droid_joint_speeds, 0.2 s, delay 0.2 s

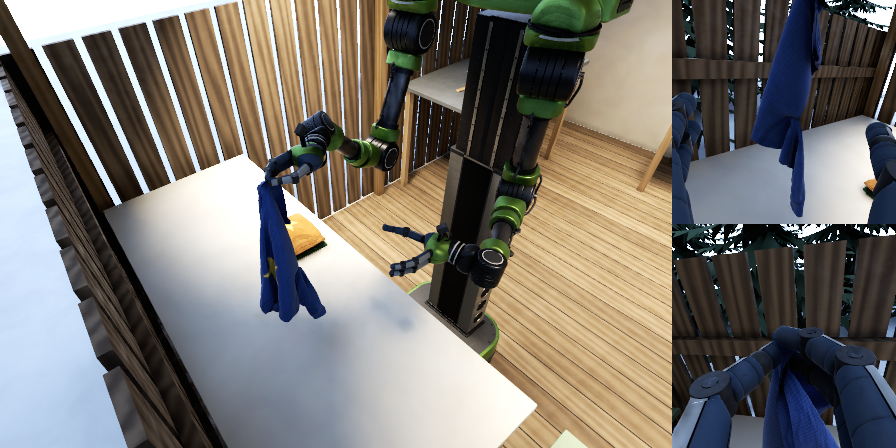R joints -10 16 118 50 -58 58, 693 -37 600, 98 18 -4, 18 -98 0, 0, tips 0 -4 146, 12 2 145, -12 6 148. L joints 24 -13 110 95 -99 5, 493 154 400, 81 -58 8, -58 -81 1, 126, tips 0 75 145, 12 -74 147, -12 -74 147. Torso joints 827. Base. Camera 1019 673 1134, -43 -62 -66, -79 61 -5

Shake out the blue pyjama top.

[0.01, 0.00, 0.01, 0.00, -0.01, 0.00, 1.00, 0.000, 0.000, 0.000, 0.000, 0.000, 0.000, 0.000, 0.000, 0.000, 0.00, 0.00, -0.01, 0.00, 0.00, -0.01, 0.00, 0.000, 0.000, 0.000, 0.000, 0.000, 0.000, 0.000, 0.000, 0.000, 0.000, 0.000, 0.000, 0.00]
